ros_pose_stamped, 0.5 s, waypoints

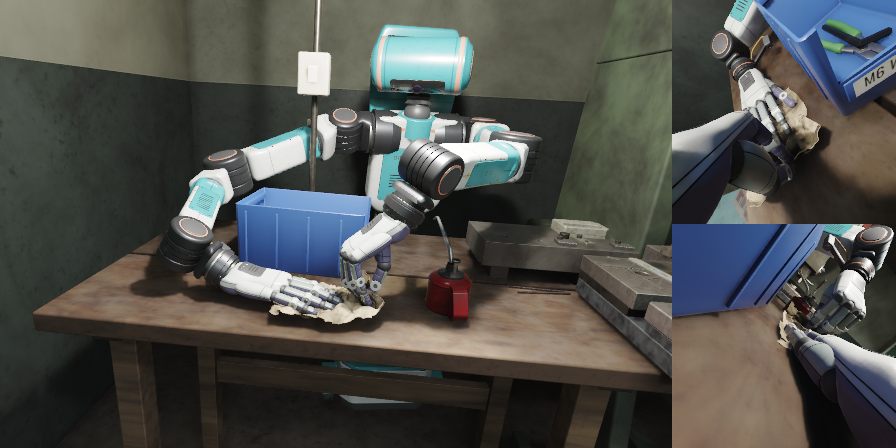R 604 -319 668, 9 38 -92, 19 90 39, 26, tips 55 104 74, 27 140 92, 4 150 96, -18 142 93, -39 120 81. L 634 -190 746, 7 15 -99, 9 98 16, 0, tips 14 -46 122, 22 -56 121, 4 -55 122, -13 -52 119, -28 -54 107. Camera 1205 -301 1036, -95 9 -29, 7 100 5
right_pose: {position: {x: 0.6040, y: -0.3190, z: 0.6678}, orientation: {x: 0.103, y: 0.974, z: 0.200, w: 0.023}}
right_gripper: {position: 0.0258}
right_thumb: {thumb_x: 0.0550, thumb_y: 0.1043, thumb_z: 0.0740}
right_index: {index_x: 0.0269, index_y: 0.1401, index_z: 0.0920}
right_middle: {middle_x: 0.0044, middle_y: 0.1500, middle_z: 0.0963}
right_ring: {ring_x: -0.0178, ring_y: 0.1415, ring_z: 0.0928}
right_little: {little_x: -0.0394, little_y: 0.1201, little_z: 0.0813}
left_pose: {position: {x: 0.6341, y: -0.1899, z: 0.7456}, orientation: {x: 0.049, y: 0.995, z: 0.078, w: 0.030}}
left_gripper: {position: 0.0000}
left_thumb: {thumb_x: 0.0139, thumb_y: -0.0464, thumb_z: 0.1215}
left_index: {index_x: 0.0218, index_y: -0.0562, index_z: 0.1215}
left_middle: {middle_x: 0.0043, middle_y: -0.0553, middle_z: 0.1219}
left_ring: {ring_x: -0.0128, ring_y: -0.0518, ring_z: 0.1194}
left_little: {little_x: -0.0277, little_y: -0.0538, little_z: 0.1067}

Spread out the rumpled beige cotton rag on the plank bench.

right_pose: {position: {x: 0.6019, y: -0.3217, z: 0.6534}, orientation: {x: 0.105, y: 0.980, z: 0.171, w: 0.012}}
right_gripper: {position: 0.0113}
right_thumb: {thumb_x: 0.0560, thumb_y: 0.1034, thumb_z: 0.0740}
right_index: {index_x: 0.0263, index_y: 0.1318, index_z: 0.1011}
right_middle: {middle_x: 0.0044, middle_y: 0.1340, middle_z: 0.1113}
right_ring: {ring_x: -0.0182, ring_y: 0.1373, ring_z: 0.0971}
right_little: {little_x: -0.0397, little_y: 0.1195, little_z: 0.0817}
left_pose: {position: {x: 0.6314, y: -0.2151, z: 0.7716}, orientation: {x: 0.017, y: 0.994, z: 0.096, w: 0.047}}
left_gripper: {position: 0.0004}
left_thumb: {thumb_x: 0.0192, thumb_y: -0.0716, thumb_z: 0.1070}
left_index: {index_x: 0.0202, index_y: -0.0422, index_z: 0.1167}
left_middle: {middle_x: 0.0049, middle_y: -0.0498, middle_z: 0.1192}
left_ring: {ring_x: -0.0127, ring_y: -0.0519, ring_z: 0.1194}
left_little: {little_x: -0.0276, little_y: -0.0533, little_z: 0.1068}
